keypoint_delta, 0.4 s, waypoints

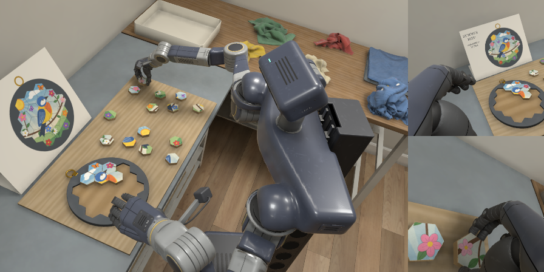R -139 1082 1317, 0 100 0, -68 0 73, 44, tips 15 14 124, 24 74 125, 6 73 125, -10 40 62, -21 40 56. L -39 738 430, 1 87 50, 89 21 -39, 96, tips 15 12 123, 21 -106 124, 4 -106 125, -13 -107 122, -28 -104 102. Base. Camera 1122, 10 73 67, 99 -13 0

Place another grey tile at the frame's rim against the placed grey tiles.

R499469458497501521500501479t500507499i500497499m500496499r500500497l500501498 L500500500 B500500500
